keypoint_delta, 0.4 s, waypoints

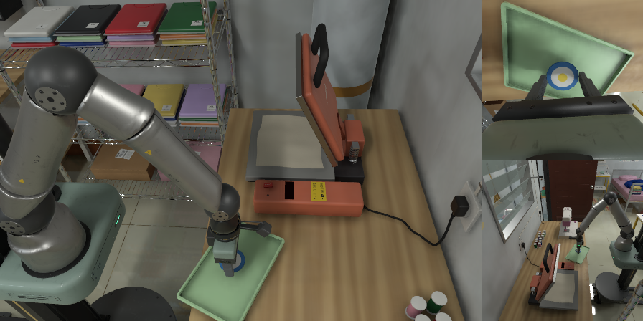R -81 808 465, 0 100 0, -10 0 -100, 64. Camera 1644, -5 71 70, 100 7 0

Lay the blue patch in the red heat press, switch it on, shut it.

R528443567511499495512499504
